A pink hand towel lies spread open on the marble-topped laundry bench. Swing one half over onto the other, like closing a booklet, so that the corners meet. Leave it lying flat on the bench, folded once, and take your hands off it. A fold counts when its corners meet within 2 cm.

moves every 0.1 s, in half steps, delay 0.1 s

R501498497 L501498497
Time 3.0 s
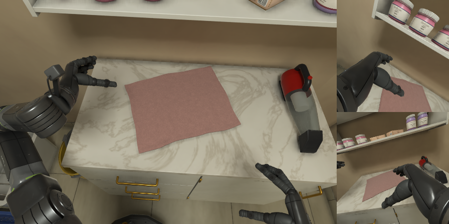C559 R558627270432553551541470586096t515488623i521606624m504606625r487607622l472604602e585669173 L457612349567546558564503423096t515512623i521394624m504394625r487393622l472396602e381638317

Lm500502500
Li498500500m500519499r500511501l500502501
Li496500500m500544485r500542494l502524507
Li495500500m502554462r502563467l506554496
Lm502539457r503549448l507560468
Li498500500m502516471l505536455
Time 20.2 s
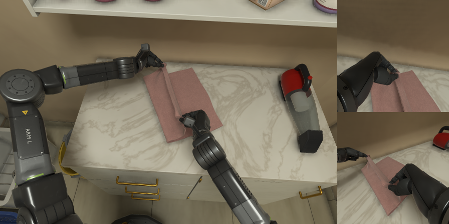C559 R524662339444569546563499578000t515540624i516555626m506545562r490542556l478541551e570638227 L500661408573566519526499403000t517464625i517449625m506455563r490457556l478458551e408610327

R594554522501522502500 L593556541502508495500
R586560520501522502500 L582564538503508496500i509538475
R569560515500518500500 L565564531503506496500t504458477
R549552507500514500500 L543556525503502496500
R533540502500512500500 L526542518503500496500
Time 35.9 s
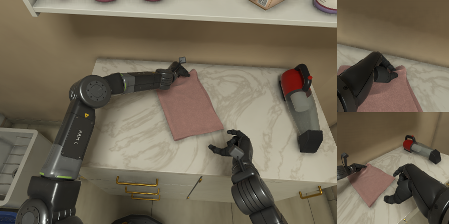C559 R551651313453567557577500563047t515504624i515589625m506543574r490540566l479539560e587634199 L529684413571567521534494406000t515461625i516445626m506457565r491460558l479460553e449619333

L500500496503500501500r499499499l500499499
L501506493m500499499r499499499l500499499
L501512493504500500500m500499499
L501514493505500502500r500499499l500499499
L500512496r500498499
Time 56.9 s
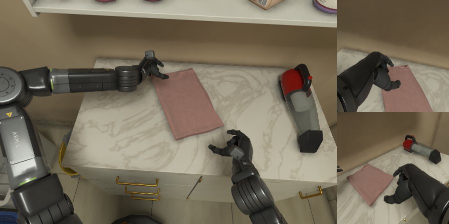C559 R551651313453567557577500563047t515504624i515589625m506543574r490540566l479539560e587634199 L501650387570567524534498406032t515486624i515420625m506457574r490460566l478461559e405602322

hold
L514502517t500495500i500505500
L533510539t500490500i500510500
L553520560t500490499i500509499m500500499r500500499
L563528570t500501500i500501500m500499500r500500499
L568536575t500498500i500502500m500499500r500500501
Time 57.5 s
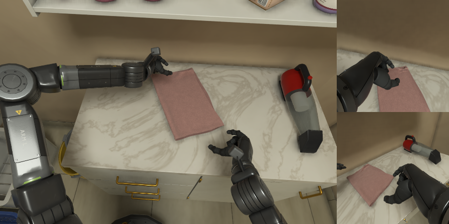C559 R551651313453567557578500563047t515504624i515589625m506543574r490540566l479539560e587634199 L508653395570567523533498406019t515477624i515429625m506457574r490460566l478461559e418601326

L566544571t501490498i501512498m500500499r500500499l501500499
L559556566t500500501i500501500m500501500r500500501l501500500
L553568560t500497500i500503500r500500499
L544582551t499503501i499496501m500500501r500500501l500500501
L535590540
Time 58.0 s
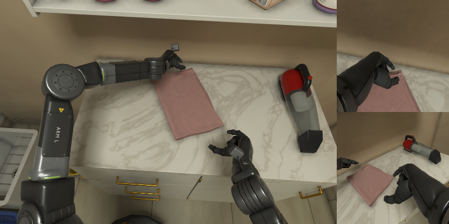C559 R551651313453567557577500563047t515504624i515589625m506543574r490540566l479539560e587634199 L522666411570567523533498406015t515475624i516433625m506457574r490460566l479461559e437608331

L522584524
L511572512e541550505
L504550503i500499500e530532502
L502532499e522520499
L501514497
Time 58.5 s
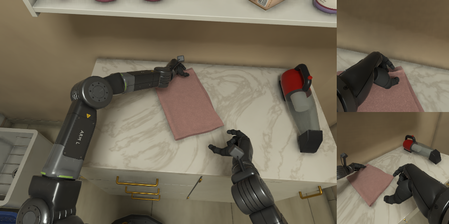C559 R551651313453567557577500563047t515504624i515589625m506543574r490540566l479539560e587634199 L527685418570567523533498406017t515475624i515431625m506457574r490460566l479461560e450620333

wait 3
L498498496
hold
hold
L500496496t500495500i500504500
hold
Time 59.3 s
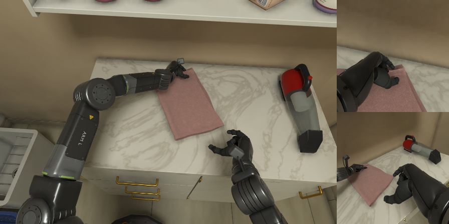C559 R551651313453567557577500563047t515504624i515589625m506543574r490540566l479539560e587634199 L527687418570567524533498406017t515475624i515431625m506457574r490460566l479461560e451622333

L500494496t500495500i500504500
Lt500496500i500505500
Lt500496500
Lt500496500i500505500
Lt500496500i500505500
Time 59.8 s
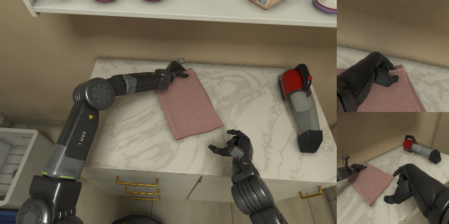C559 R551651313453567557577500563047t515504624i515589625m506543574r490540566l479539560e587634199 L527687418570567524533498406006t515468624i516438625m506457574r490460566l479461560e451622333

Lt500496500i501505500
Lt500495500i501505500
Lt500495500i501505500
Lt499495500i500506500
Lt500494499i501507499
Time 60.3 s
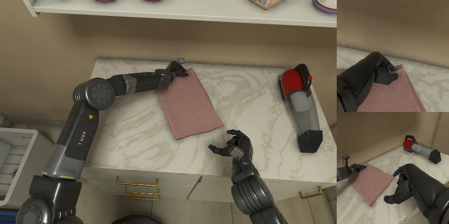C559 R551651313453567557577500563047t515504624i515589625m506543574r490540566l479539560e587634199 L527687418570567524533498406000t515463625i516444626m506457574r490460566l479461560e451622333

L500486496t500492499i501508498
L500476496t501489497i502510497r500500499
L499468494t502474489i504525489m500500497r500500497l500500498e489492501
L501466493t505461479i508539478e487492500
L501466493t505457475i508542473m500500497r500500497l501500497
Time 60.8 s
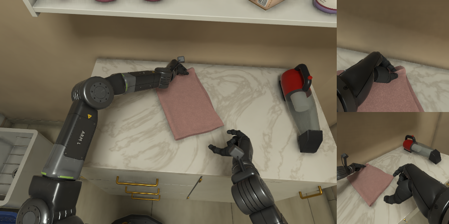C559 R551651313453567557577500563047t515504624i515589625m506543574r490540566l479539560e587634199 L527684417570567524533498406000t515462626i517445627m506457574r490460565l479461559e450620333

L502470495m500500497r500500497
L500478496m500500497r500500497l501499497
L500490496t506458476m500500497r500500497
Lm500500497r500500497l500500498
Lm500500497r500499497l500500498
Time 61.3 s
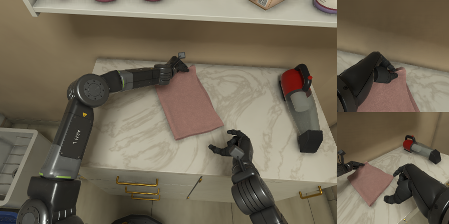C559 R551651313453567557577500563047t515504624i515589625m506543574r490540566l479539560e587634199 L528679417570567524534498406000t515461625i517446626m506456568r490460561l479460555e448617333

Lm500500497l500500498
Lm500500497r500499498l500499498
Lm500499498
Lr499499499l500499499
Lm500499499l500499499
Lr500499499
Lr500499499
Lr500499499
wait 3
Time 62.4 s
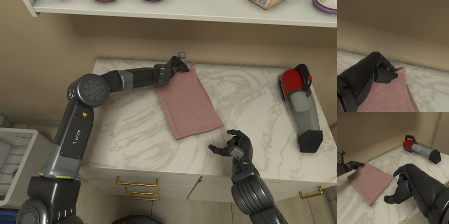C559 R551651313453567557577500563047t515504624i515589625m506543574r490540566l479539560e587634199 L528679417570567524534498406000t515461625i517446626m506455563r490457556l478458551e448617333

Li509542474
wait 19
Lt507457476
hold
hold
hold
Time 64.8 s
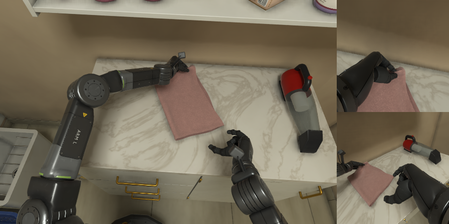C559 R551651313453567557577500563047t515504624i515589625m506543574r490540566l479539560e587634199 L528679417570567524534498406000t514461625i516446626m506455563r490457556l478458551e448617333

hold
hold
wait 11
Lt507463480i508537478m500500501r500500501l500500501
Lt504486493i503515493m500501505r500500503l501502502
Lt502515499i499486499m500501509r500502508l501502504
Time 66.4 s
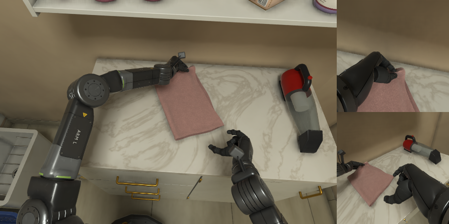C559 R551651313453567557577500563047t515504624i515589625m506543574r490540566l479539560e587634199 L528679417570567524534498406000t514462625i517446626m506456565r490458557l478459552e448617333

Lt501525500i498475499m500499507r500501506l501502507
Lt501527500i497472499m500500503r500501503
Lt500514500i499485500m500500502r500500502
Lt500503500i500497500m500501503r500500502l500500502
Lr500500502
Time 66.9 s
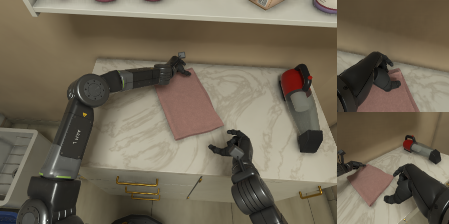C559 R551651313453567557577500563047t515504624i515589625m506543574r490540566l479539560e587634199 L528679417570567524534498406034t515487624i515419625m506456573r490459564l479461559e448617333

hold
Lr500501501
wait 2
L502496492500502500500t500506500i500494500
L508496486497506499500t500511500i500489500
L512496484497506499500t500516500i500485500
L512496484497506499500t500517499i500486500
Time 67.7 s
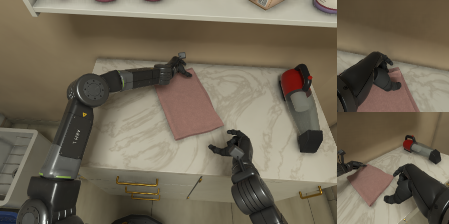C559 R551651313453567557577500563047t515504624i515589625m506543574r490540566l479539560e587634199 L529679416571567521531497405045t515494625i515412625m506456574r490460566l479461560e448617333

L511496483497506499500t500514499i500487499
L511496483497506499500
L511496483497506499500
L511496483497506499500
L511496483497506499500
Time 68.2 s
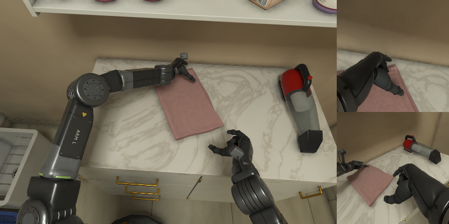C559 R551651313453567557577500563047t515504624i515589625m506543574r490540566l479539560e587634199 L532678412572567516527495404070t515511623i515396624m506456574r490460566l479461560e448616333

L511496483497506499500
L512496484497506499500
L512496484497506499500
L512496484497506499500
L509496484
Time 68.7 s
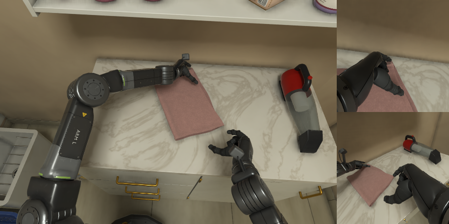C559 R551651313453567557577500563047t515504624i515589625m506543574r490540566l479539560e587634199 L535678409574567511522492403070t515511623i515396624m506456574r490460566l479461560e448616332

L505496488500504500500
L501496493500502500500
hold
hold
L501510497
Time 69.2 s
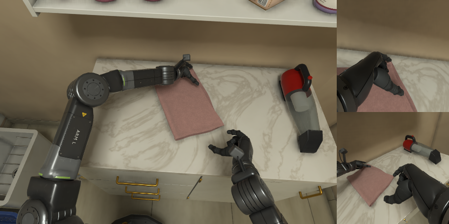C559 R551651313453567557577500563047t515504624i515589625m506543574r490540566l479539560e587634199 L536678407574567509520491402070t515511623i515396624m506456574r490460566l479461560e448616332

L502522499
L503526501
L502520504
L498514505
L498512508
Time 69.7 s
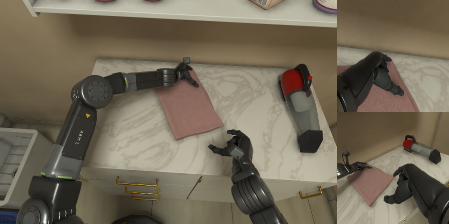C559 R551651313453567557577500563047t515504624i515589625m506543574r490540566l479539560e587634199 L536683408574567509520491402070t515511623i515396624m506456574r490460566l479461560e450619333

L498508508
L499508507
L499502503
hold
hold
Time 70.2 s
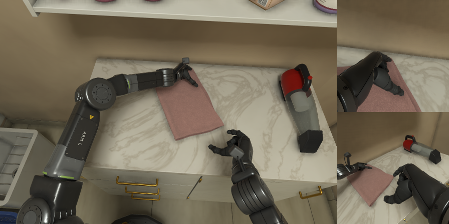C559 R551651313453567557577500563047t515504624i515589625m506543574r490540566l479539560e587634199 L536686411574567509520491402070t515511623i515396624m506456574r490460566l479461560e452622333

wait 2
L498488496
L500478496
L500470487
L497472474
L495480462
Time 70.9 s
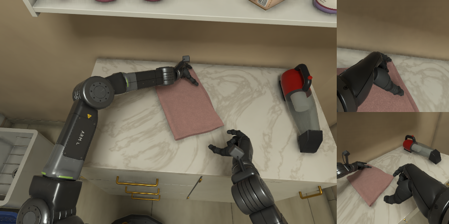C559 R551651313453567557577500563047t515504624i515589625m506543574r490540566l479539560e587634199 L536682410574567509520491402070t515511623i515396624m506456574r490460566l479461560e451620333

L496488454
L498492467e492484498
hold
hold
L500498496
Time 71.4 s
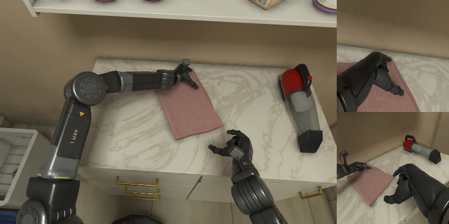C559 R551651313453567557577500563047t515504624i515589625m506543574r490540566l479539560e587634199 L536680403574567509520491402070t515511623i515396624m506456574r490460566l479461560e447614332

hold
hold
L493498508
L490500519
L487508523
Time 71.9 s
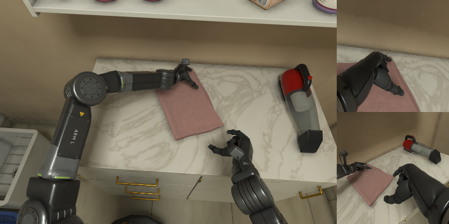C559 R551651313453567557577500563047t515504624i515589625m506543574r490540566l479539560e587634199 L535680405574567509520491402070t515511623i515396624m506456574r490460566l479461560e447614332

L492514518
L495518512
L497518506
L497516504
L497512504
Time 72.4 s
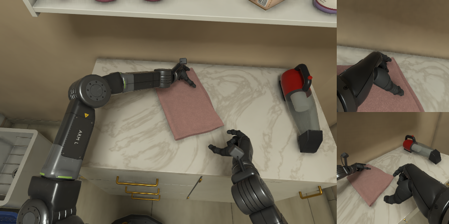C559 R551651313453567557577500563047t515504624i515589625m506543574r490540566l479539560e587634199 L533685409574567509520491402070t515511623i515396624m506456574r490460566l479461560e449618333

L498508501
hold
L501500497
hold
hold
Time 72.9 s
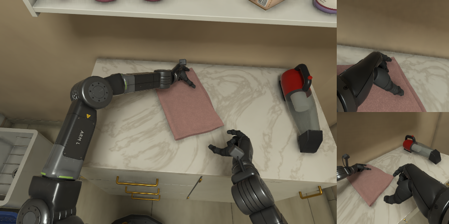C559 R551651313453567557577500563047t515504624i515589625m506543574r490540566l479539560e587634199 L533686410574567509520491402070t515511623i515396624m506456574r490460566l479461560e450620333

hold
L500498500
L500496504
L501496506
L501498506
L502498504
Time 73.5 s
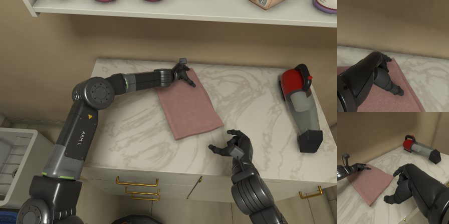C559 R551651313453567557577500563047t515504624i515589625m506543574r490540566l479539560e587634199 L533686411574567509520491402070t515511623i515396624m506456574r490460566l479461560e451620333

hold
hold
hold
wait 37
L499500494
L499502494
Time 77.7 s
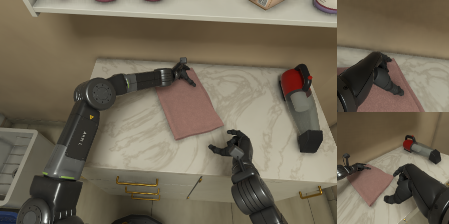C559 R551651313453567557577500563047t515504624i515589625m506543574r490540566l479539560e587634199 L534686412574567509520491402070t515511623i515396624m506456574r490460566l479461560e451621333

hold
L500500496
hold
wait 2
L501500497500502500500
L503500501500506500500e514504497
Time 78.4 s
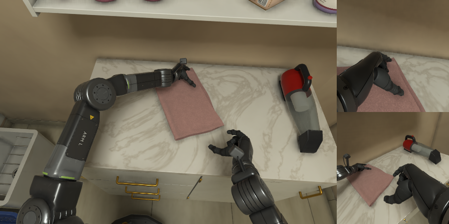C559 R551651313453567557577500563047t515504624i515589625m506543574r490540566l479539560e587634199 L534687412574567509520491402070t515511623i515396624m506456574r490460566l479461560e452621333

L504500503500508500500e522502495
L504496503500508500500e522500495
Le513504500
hold
Ll501500499
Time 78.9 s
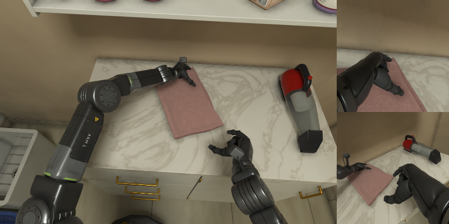C559 R551651313453567557577500563047t515504624i515589625m506543574r490540566l479539560e587634199 L535687413574567505515491401070t515511623i515396624m506456574r490460566l479461560e455621332

L500498496
hold
L500494496
L500486496l500499500
L501482497
Ll500500501
hold
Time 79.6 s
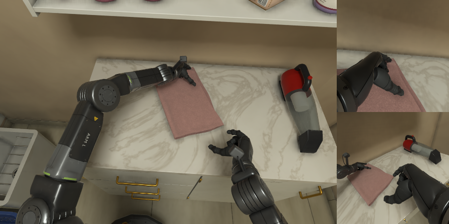C559 R551651313453567557577500563047t515504624i515589625m506543574r490540566l479539560e587634199 L535686413574567505515491401070t515511623i515396624m506456574r490460566l479460559e455620332

hold
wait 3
L499496494
hold
hold
hold
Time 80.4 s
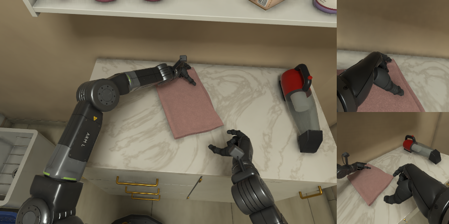C559 R551651313453567557577500563047t515504624i515589625m506543574r490540566l479539560e587634199 L535685413574567505515491401070t515511623i515396624m506456574r490460566l479461560e454620332

L496494497503498501500t500494501i500502501e500500500
L495494496504498500500t500492501i500508501e504494498
L493492495504496500500t500493501i500510501e501490497
L493494492505496502500t500495500i500502500e501490497
L493494492505496502500i500499499
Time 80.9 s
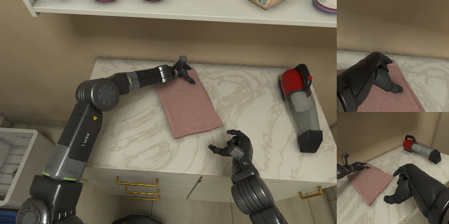C559 R551651313453567557577500563047t515504624i515589625m506543574r490540566l479539560e587634199 L534685413574567507516493402058t515503624i515405627m506456574r490460566l479461560e454619332

L494494494507498501500t500498500i500499500
L495506496t500488501i500512501m500500498r500499498l500500498
L496514500t499500500i500502500m500500501r500499500l500500499
L497516499t500493500i500504500m500500499r500500499
L499512498t500506499i500495499m500500501r500500501l500500501
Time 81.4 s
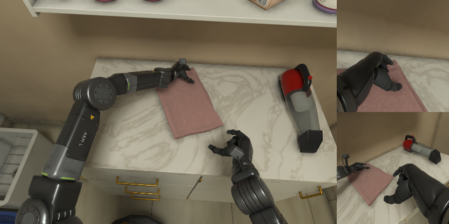C559 R551651313453567557577500563047t515504624i515589625m506543574r490540566l479539560e587634199 L533686413573567511518497402046t515495625i515411627m506456573r490459565l479461559e452619332

L500506496
L500504496r500500501
Lt500502500i500498499
Li500498499
hold
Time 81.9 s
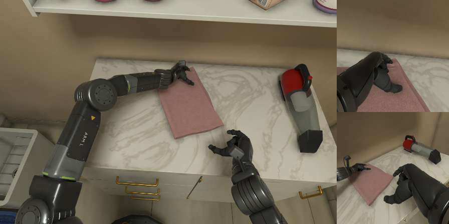C559 R551651313453567557577500563047t515504624i515589625m506543574r490540566l479539560e587633199 L533688413573567511518497402053t515500624i515407625m506456574r490460566l479461559e452621333

hold
L499500498t500505500i499493500
L498500501t500510499i499487498
L499500503i500488497
L497500504i500492497
L497500504t500501500i500498499l500500501
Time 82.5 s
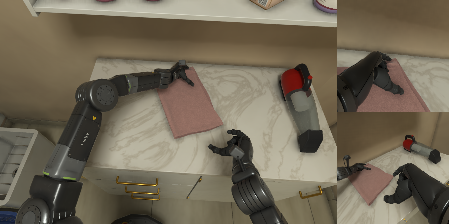C559 R551651313453567557577500563047t515504624i515589625m506543574r490540566l479539560e587634199 L533688414573567511518497402069t515509624i515394623m506456574r490460566l479461559e453621333

L497500504i500503501
Li500505502
L496500502
hold
L497498499
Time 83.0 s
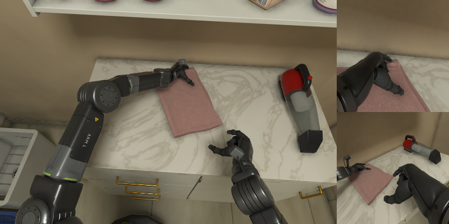C559 R551651313453567557577500563047t515504624i515589625m506543574r490540566l479539560e587634199 L532688415573567511518497402068t515510624i515397624m506456574r490460566l479461560e455621332

hold
hold
hold
hold
hold
hold
hold
hold
hold
hold
hold
hold
hold
hold
Ll500499500
hold
hold
hold
Ll499500500
hold
hold
Ll500501501
hold
hold
hold
hold
Ll500499500
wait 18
Ll500500501
hold
hold
hold
hold
hold
hold
hold
hold
hold
Ll500500499
hold
hold
Ll500500501
Ll500500501
hold
hold
hold
hold
hold
hold
hold
hold
hold
hold
hold
Ll499500500
hold
hold
hold
Ll500499501
hold
hold
hold
hold
hold
hold
Ll501500500
hold
hold
hold
hold
hold
Ll499501500
hold
hold
hold
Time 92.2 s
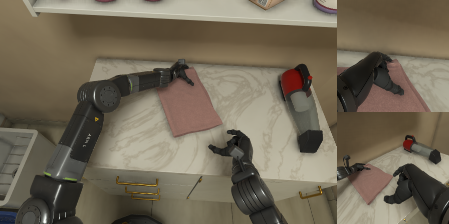C559 R551651313453567557577500563047t515504624i515589625m506543574r490540566l479539560e587634199 L532688415573567511518497402068t515509624i515397624m506456574r490460566l479462560e455621332

hold
hold
Ll500499501
hold
hold
hold
hold
hold
hold
hold
hold
hold
Ll501500500
hold
hold
hold
hold
Ll499500500
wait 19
L501488497
L501478497
Le499494498
L501486497
